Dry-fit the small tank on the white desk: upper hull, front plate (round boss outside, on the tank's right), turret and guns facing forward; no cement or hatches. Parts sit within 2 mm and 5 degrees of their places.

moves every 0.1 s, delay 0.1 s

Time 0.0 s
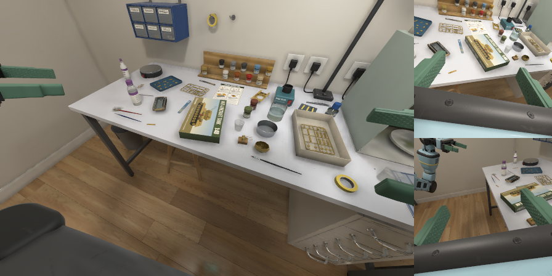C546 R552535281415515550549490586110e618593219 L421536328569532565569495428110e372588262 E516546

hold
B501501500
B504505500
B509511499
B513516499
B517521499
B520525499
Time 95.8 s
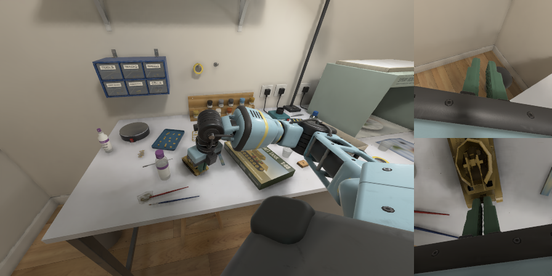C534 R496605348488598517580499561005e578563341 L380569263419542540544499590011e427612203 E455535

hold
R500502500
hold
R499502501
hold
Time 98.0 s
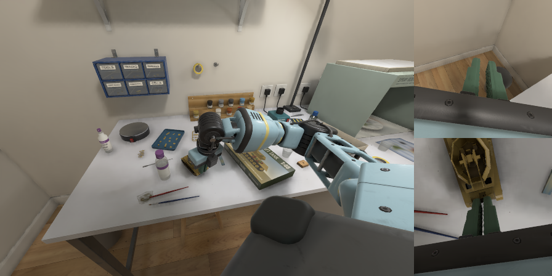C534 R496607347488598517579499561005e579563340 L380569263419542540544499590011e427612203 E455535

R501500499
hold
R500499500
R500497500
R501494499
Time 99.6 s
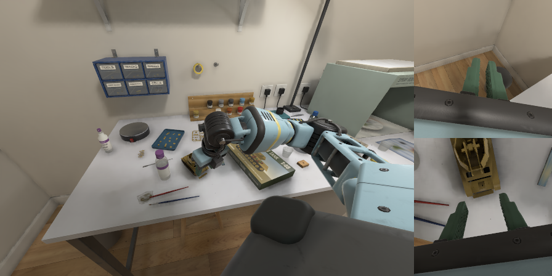C534 R499603344481595524579500561050e584561339 L380569263419542540544499590011e427612203 E455535

R505502494505499504500
R502501497503500502500
hold
hold
hold
R499502502493499495460
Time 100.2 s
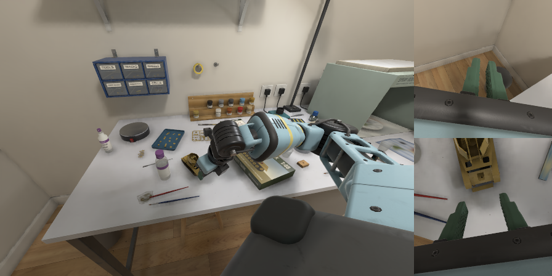C534 R501603341476593530578500562050e589560337 L380569263419542540544499590011e427612203 E455535

R497503504487499489460
R496503504485500487462
R496504504486500488500
R497507504491500493500
R498511503496500497500
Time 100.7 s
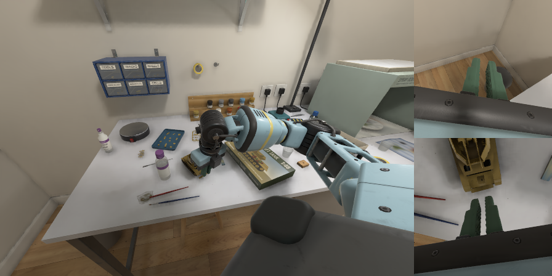C534 R499605343493599509578500563004e579563340 L380569263419542540544499590011e427612203 E455535

R498512503
R498510503500500499500
R499506502
R500502500500500500500
hold
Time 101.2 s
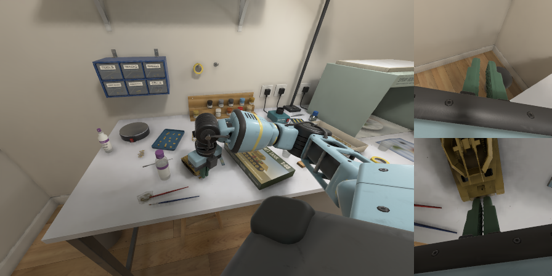C534 R498610344496600506578500563004e576565341 L380569263419542540544499590011e427612203 E455535

R500500500
hold
R500502501
R500504502
R500504502
R500502501
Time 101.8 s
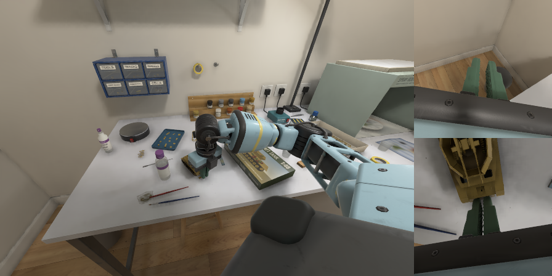C534 R498611345496600506578500563004e577565340 L380569263419542540544499590011e427612203 E455535

R500502500
hold
R500502500
hold
R500502500
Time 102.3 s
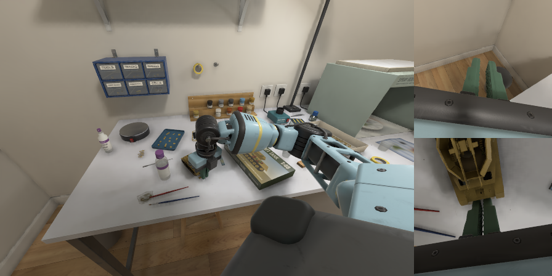C534 R498612345496600506578500563004e577566340 L380569263419542540544499590011e427612203 E455535

R500500500
hold
hold
hold
hold
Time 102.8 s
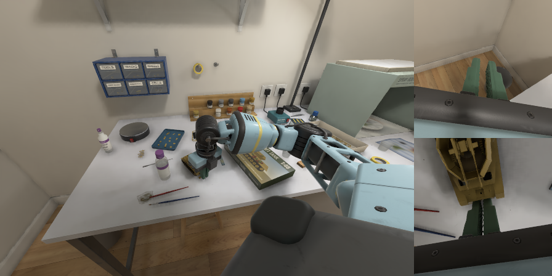C534 R498612345496600506578500563004e577566340 L380569263419542540544499590011e427612203 E455535

hold
hold
hold
R502501498
R503501496
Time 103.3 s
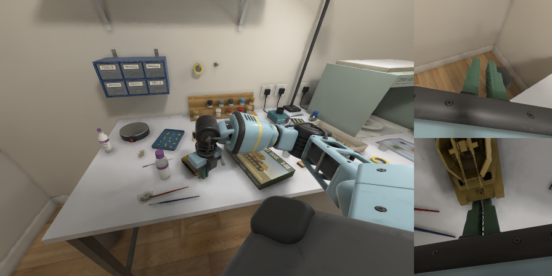C534 R498612345496600506578500563004e577566340 L380569263419542540544499590011e427612203 E455535

R505501494
R507501492
R509500490
R509500489
R508501490
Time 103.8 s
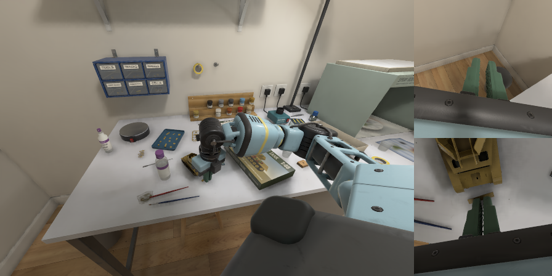C534 R502612341496600506578500563004e580565340 L380569263419542540544499590011e427612203 E455535

R507500492
hold
R501498499
R500494500
R500488499500500500526
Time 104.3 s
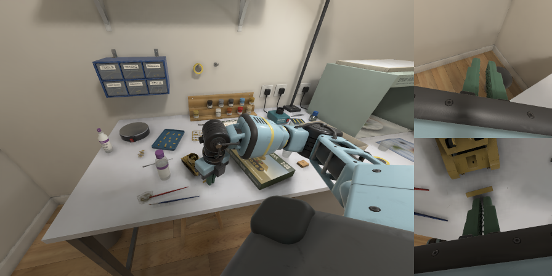C534 R504611338496600506578500563004e583564339 L380569263419542540544499590011e427612203 E455535

R501482499
R501479499
R501485499
hold
hold
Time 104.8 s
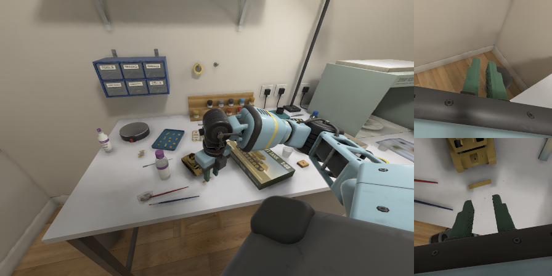C534 R504603337496600506578500563030e582562340 L380569263419542540544499590011e427612203 E455535

hold
R499500501500492500510
R498499502500482499500
R498499502500475499500
R498499502500471499500
R498499503500470498500
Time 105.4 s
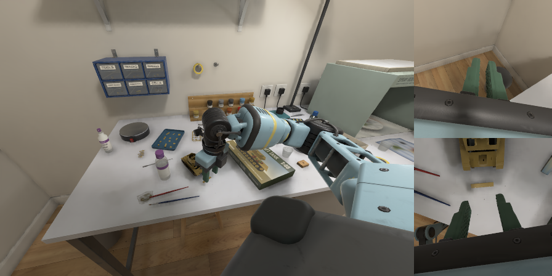C534 R504603338495600504561499579040e582562340 L380569263419542540544499590011e427612203 E455535

R497499503500469498500
R497500502500469498500
R498499502500469498500e497496502
R498499503500469499500
R498499503500469499500
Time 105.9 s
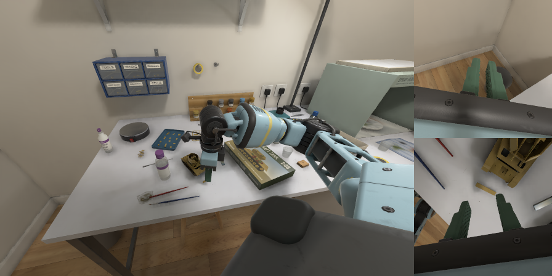C534 R502603339497600501506499600040e579561341 L380569263419542540544499590011e427612203 E455535

R497499503500469498500
R497499503500469498500
R498499502500472499500
R499499501500477499500
R499499501500482499500
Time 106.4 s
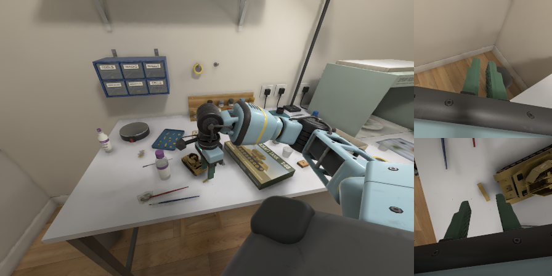C534 R501602341499600500451500587040e577561341 L380569263419542540544499590011e427612203 E455535

R499500502500486499500
R499500501500492499500
R500500500
hold
hold
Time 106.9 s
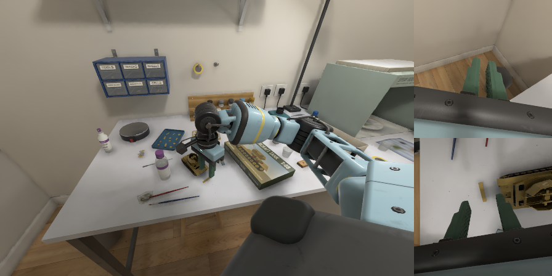C534 R501602341501600500433501575040e576561342 L380569263419542540544499590011e427612203 E455535

R500500500500500500473
R500502500
R500504500
R500505500
R500506500
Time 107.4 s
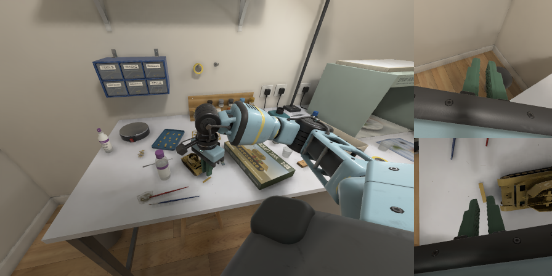C534 R501603341501600500433501575013e576561342 L380569263419542540544499590011e427612203 E455535

R500506500
R500505501
R500505501
R500505500
R500505500
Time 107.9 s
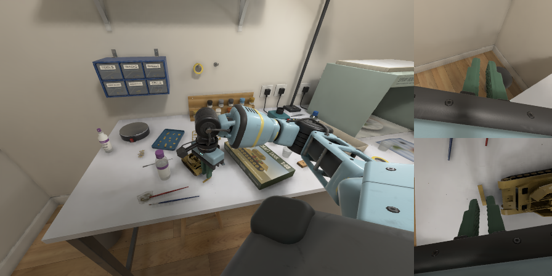C534 R501606341501600500433501575013e576562341 L380569263419542540544499590011e427612203 E455535

R500505500
R500505500
R500505500
R500505500
R500505500
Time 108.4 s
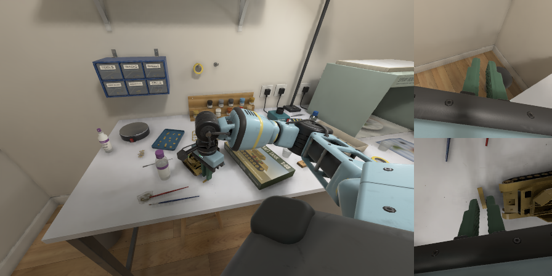C534 R501609341501600500434501575013e576563341 L380569263419542540544499590011e427612203 E455535

R500505500
R500505500
R500505500
R500505500
hold
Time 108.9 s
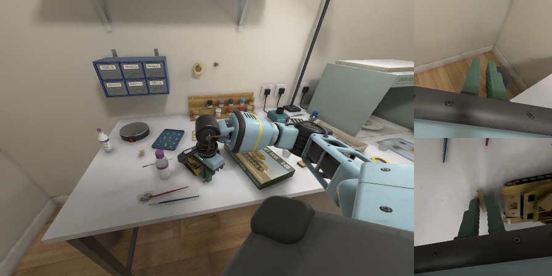C534 R501611342501600500434501575013e577564341 L380569263419542540544499590011e427612203 E455535

R500502500
R500502500
hold
R500501500
R500502500
hold
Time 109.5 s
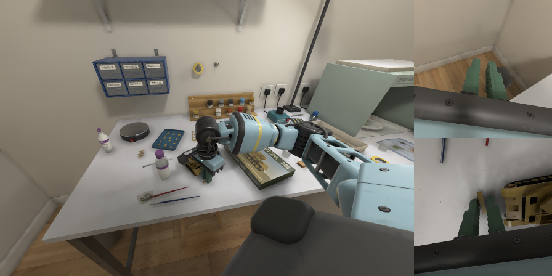C534 R501613342501600500433501575013e577565341 L380569263419542540544499590011e427612204 E455535

R500500500
hold
hold
hold
hold
hold
R500500500500501500494
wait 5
R500499500
R501498500
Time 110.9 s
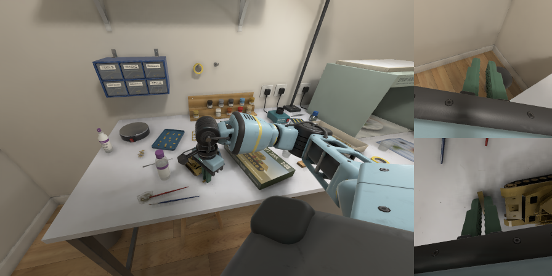C534 R501612341501600500434501575007e577565341 L380569263419542540544499590011e427612203 E455535

R500495500
R500490500
R500485499
R500479499
R500474500
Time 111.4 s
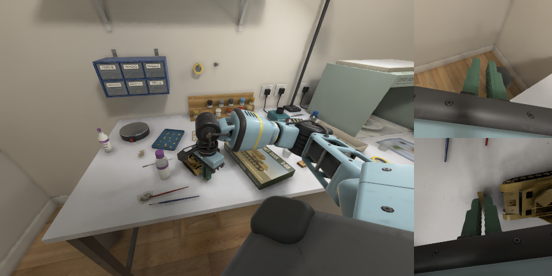C534 R501608341501600500434501575007e577564341 L380569263419542540544499590011e427612203 E455535

R500474500
R500477500
R500484500
R500491500
hold
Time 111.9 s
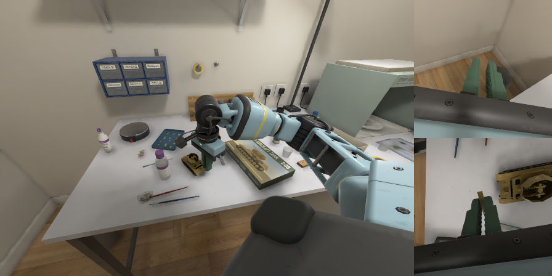C534 R501596341501600500434501575007e575560342 L380569263419542540544499590011e427612203 E455535

hold
hold
R491494493496501502500 L506499501505498507540
R481487484491503503500e486494504 L513498501510497514540
R469480474486506504500e476491506 L518498500514495520540
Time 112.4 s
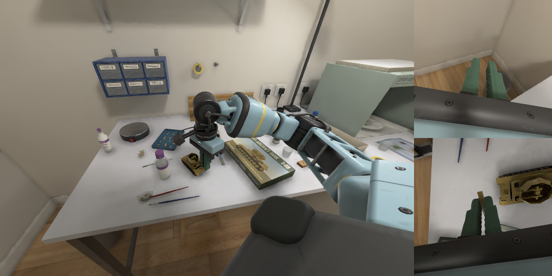C534 R498593339499600495435503576007e574560342 L381568263415535540542498591020e428613202 E455535

R459476467482508505500e467496505 L523497501517494525539
R454476462478508505500e461503503 L527496502519496527500
R452478460477507504500e458507500 L529496502519500528500
R452479459476507502500e457507498 L531497502516505529500
R451479459475506501500 L533497503513510529500
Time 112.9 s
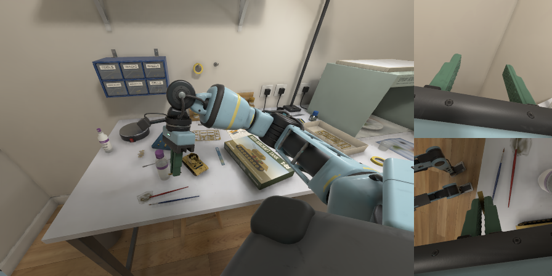C534 R475581320489591460445528579007e555559344 L395566264410480537540486590066e439623184 E455535

R452479460475505500500 L535498504510516528500
R452478460474505498500 L535500505506520526500e471486460
R454478461474504496500 L535501506501524524500
R457479464476503496500 L535502506496526521500
R463481469480502496500 L535504506491527518500
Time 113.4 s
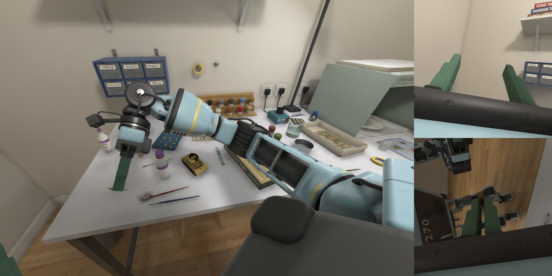C534 R449569298487563423454565561007e530563339 L414565266447438558573503569066e429619163 E455535

R471484476484501496500 L534506506487527516500
R480488483488500497500 L534506507484527514500
R487493489492500498500 L533505508483526512500
R494497495 L528500514485521509500e474474500
R499499499499501500500 L522496520488516507500
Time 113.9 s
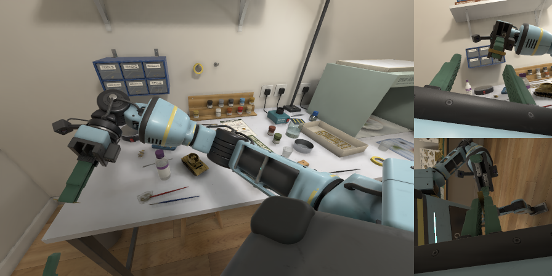C534 R437562288489544411459580544007e515565332 L433568270499450587591536522066e411602149 E455535

L513493520494509504500
L505493516498503502500
L501495509
hold
hold
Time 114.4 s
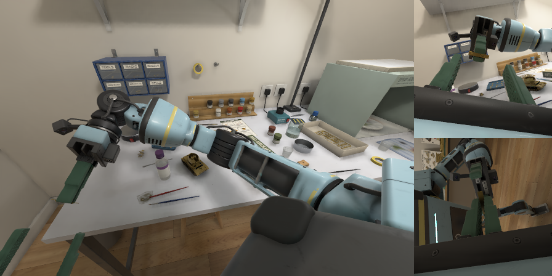C534 R437562288488543411460580544007e515565331 L438565278511457590591542508066e406600156 E455535

hold
L498496509500501499500
L497492518
L497493518500501499500
L498495514500501499500
L499497507
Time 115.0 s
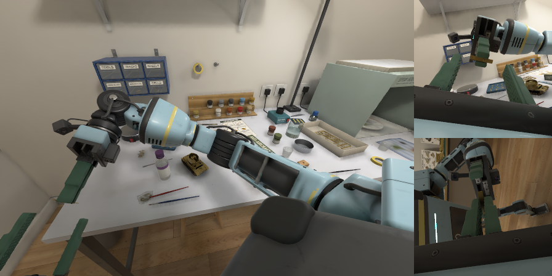C534 R437562288488543411459580544007e515565331 L437563284512457589591541507066e406601163 E455535

hold
hold
hold
hold
L500498503500500500484
L500496507
